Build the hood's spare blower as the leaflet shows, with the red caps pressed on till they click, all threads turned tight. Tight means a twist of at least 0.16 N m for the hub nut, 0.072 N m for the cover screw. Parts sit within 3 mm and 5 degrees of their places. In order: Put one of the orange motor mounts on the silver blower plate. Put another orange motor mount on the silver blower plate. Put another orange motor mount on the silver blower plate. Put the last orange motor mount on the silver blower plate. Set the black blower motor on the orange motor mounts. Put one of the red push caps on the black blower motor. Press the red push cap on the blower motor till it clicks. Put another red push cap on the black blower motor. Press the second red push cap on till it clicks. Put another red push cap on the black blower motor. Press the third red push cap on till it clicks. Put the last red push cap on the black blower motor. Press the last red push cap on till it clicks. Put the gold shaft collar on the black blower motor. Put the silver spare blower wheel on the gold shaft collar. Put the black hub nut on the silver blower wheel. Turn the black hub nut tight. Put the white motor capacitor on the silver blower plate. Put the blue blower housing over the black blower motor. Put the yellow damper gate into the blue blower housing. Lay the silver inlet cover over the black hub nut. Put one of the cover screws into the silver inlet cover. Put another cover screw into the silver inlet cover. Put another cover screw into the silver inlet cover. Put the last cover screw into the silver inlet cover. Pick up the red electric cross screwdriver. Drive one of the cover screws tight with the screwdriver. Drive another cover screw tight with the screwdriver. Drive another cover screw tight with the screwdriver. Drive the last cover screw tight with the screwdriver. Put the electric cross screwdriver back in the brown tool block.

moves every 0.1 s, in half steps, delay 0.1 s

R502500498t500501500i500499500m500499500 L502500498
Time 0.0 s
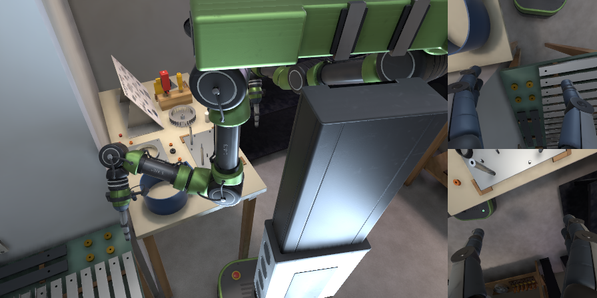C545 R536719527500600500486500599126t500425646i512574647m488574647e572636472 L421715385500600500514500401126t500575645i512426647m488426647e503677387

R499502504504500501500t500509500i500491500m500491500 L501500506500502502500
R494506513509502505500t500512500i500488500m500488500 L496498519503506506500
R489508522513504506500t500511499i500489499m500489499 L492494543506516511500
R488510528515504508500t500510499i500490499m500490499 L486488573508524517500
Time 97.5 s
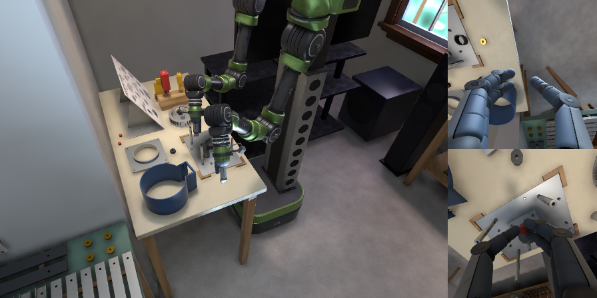C545 R470733511500600500497500600005t500488645i512510646m488511646e516711592 L499709425500600500516500401025t500522646i512480647m488480647e547708487

R514596530500494500500
R508604515
R505588505
R502566502
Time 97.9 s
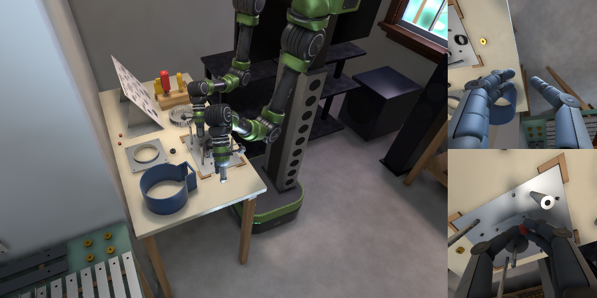C545 R473747516500600500493500600005t500488645i512510646m488511646e522713600 L498709425500600500516500401025t500522646i512480647m488480647e547708487

R502540502
hold
hold
hold
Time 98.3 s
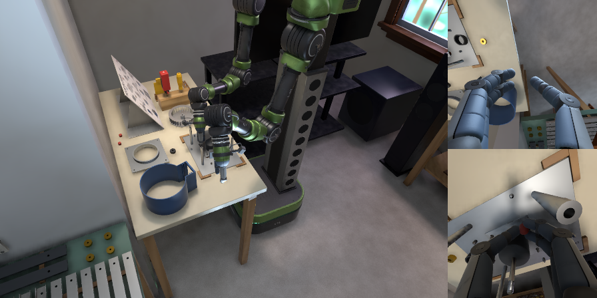C545 R473753516500600500493500600005t500488645i512510646m488511646e523714602 L498709425500600500516500401025t500522646i512480647m488480647e547708487

hold
R500504502502500500500
R500508502506500499500
R500510502508500499500
R500510502508500501500
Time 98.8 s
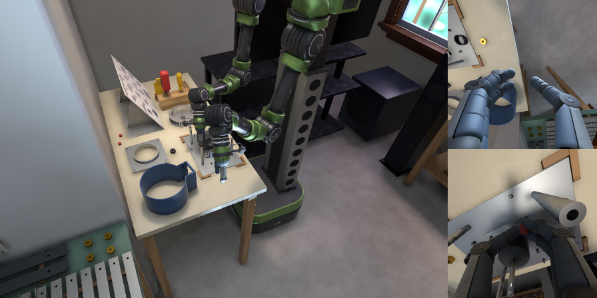C545 R473754517500600502493498600005t500488645i512510646m488511646e523714602 L498709425500600500516500401025t500522646i512480647m488480647e547708487

hold
R502506502
R502506502
R502508502
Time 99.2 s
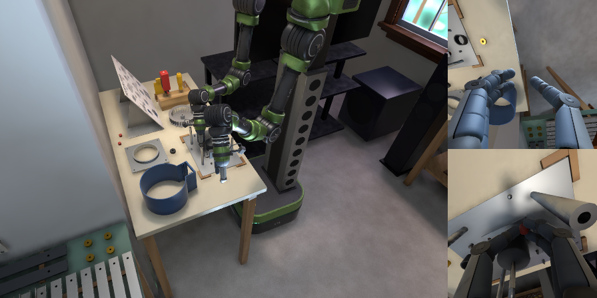C545 R473755517500600505493495600005t500488645i512510646m488511646e523713601 L498709425500600500516500401025t500522646i512480647m488480647e547708487

R500510502
R500514502
R500516502
R500516502
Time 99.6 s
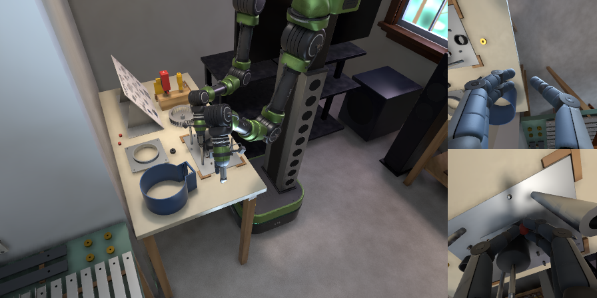C545 R473756517500600505493495600005t500488645i512510646m488511646e523713601 L498709425500600500516500401025t500522646i512480647m488480647e547708487

hold
hold
hold
Rt500505499i500495498m500494498
Rt500502499i500498499m500498499
